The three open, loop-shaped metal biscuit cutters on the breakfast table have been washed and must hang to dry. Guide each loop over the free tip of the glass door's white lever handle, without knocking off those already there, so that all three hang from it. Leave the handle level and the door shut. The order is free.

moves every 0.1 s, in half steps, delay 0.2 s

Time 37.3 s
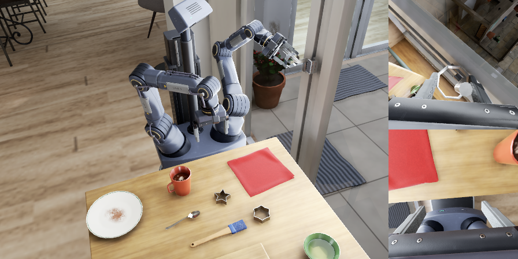C539 R501725509500600500405500470110e435676551 L595693589565537434562423518060e522720677

hold
hold
hold
hold
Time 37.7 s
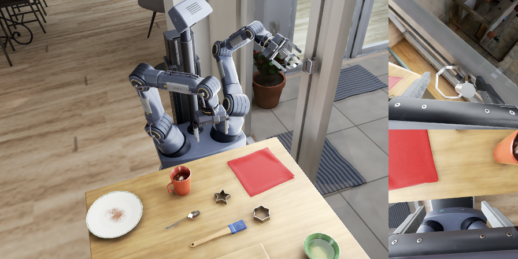C539 R501725510500600500405500470110e435676551 L595693588565537434562423518090e522720677

hold
hold
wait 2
R488498504 L486488496
R474500509 L470476489502504498500
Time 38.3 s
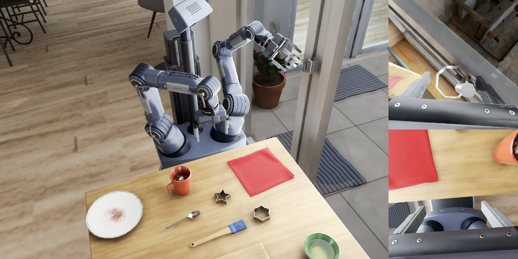C539 R501725510500600500405500470110e435676551 L595693588565537434562423518090e522720677

R453500516 L453464478510510492500
R439500524 L447460468518518489500e524474489
R427498528 L451466458522524487500e538470487
R421498531 L462478451522528487500e547468486
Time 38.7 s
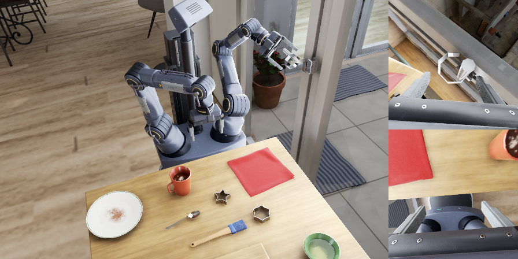C539 R495725512500600500405500470110e431676553 L589688585564538433560421512090e521718676

R417500531 L470490439523528485500e547464480
R417500531 L474498427522528487500e551460474
R415500531 L477506413522530487500
R419500531 L481510407520532489500
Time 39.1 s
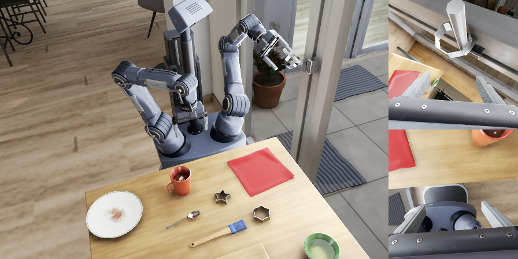C539 R478725518500600500405500470110e416677560 L581684574555544429552415488090e530711673

R423500529 L482514397520532489500
R433500526 L484516393520532491500
R447498520 L482520387520532493500e560446432
R468498513 L482522391518532495500
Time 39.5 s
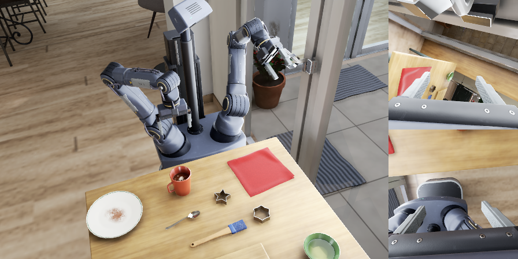C539 R462725524500600500405500470110e401682568 L577686555542551425540415464090e541701664

R484500505 L478524391518532495500
R494500502 L476524391518534493500
L472524393520532493500
L469524401522530495500
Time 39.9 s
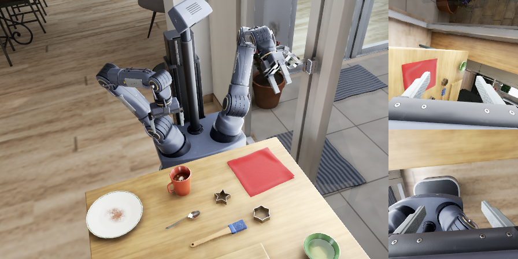C539 R456725527500600500405500470110e395685572 L573691532527561425525421445090e552690649

L465526401524528495500
L465528399526528493500
L463530401526526489500
L463532403528524487500
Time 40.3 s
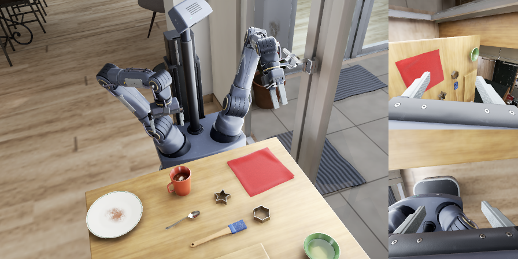C539 R456725527500600500405500470110e395685572 L567697511515572432509431429090e559682627

L463534403527520483500
L465534407525518481500
L465536411523516477500
L465540411523516475500
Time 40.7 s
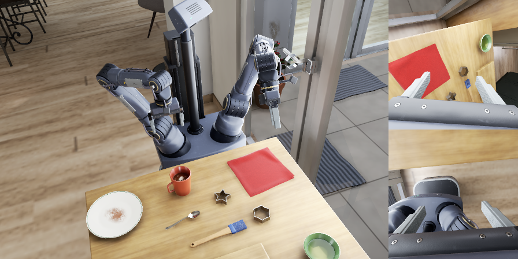C539 R456725526500600500405500470110e395685572 L560703490512583445490446416090e562679600

L463542417521516473500
L463544419519518471500
L461548419517518469500
L459550419517516469500
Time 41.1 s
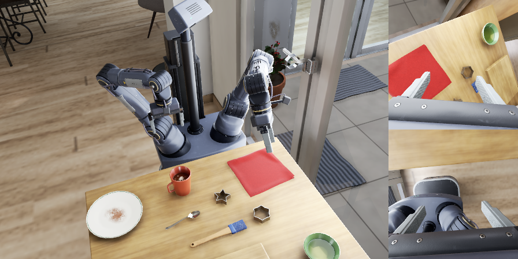C539 R456725526500600500405500470110e395685572 L552712472522588458472464411090e557682573

L459552423515516470500
L459560421515516472500
L465568425511514474500
L470574431509512476500
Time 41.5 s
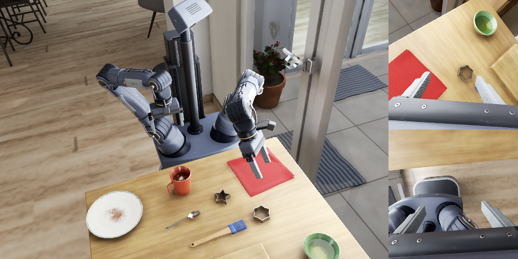C539 R456725526500600500405500470110e395685572 L544723455536587465455484412090e544692551

L478584441509512480500
L490586454506510486500
L501570470502506492500
L505548484
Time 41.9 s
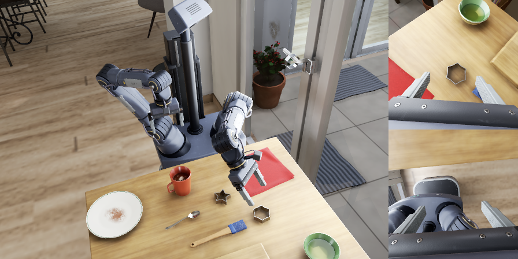C539 R456725526500600500405500470110e395685572 L538739442546583468446498416090e531707535

L504524496500500500500
L502508500
hold
hold
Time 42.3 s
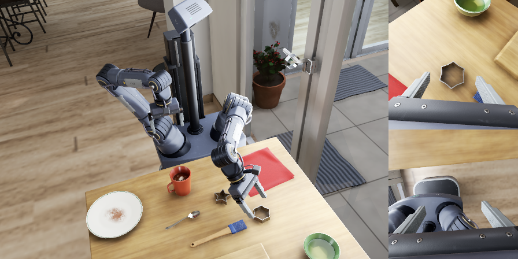C539 R456725526500600500405500470110e395685572 L539748438548582468445500417090e530712532

hold
hold
R502498504 L504496504
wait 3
L504508500
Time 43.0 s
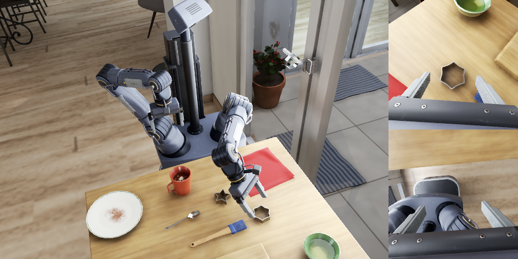C539 R456725527500600500405500470110e395685572 L539748438548582468445500417090e531711532

L510520498
L518530497
L518534493500500500482
L516532493
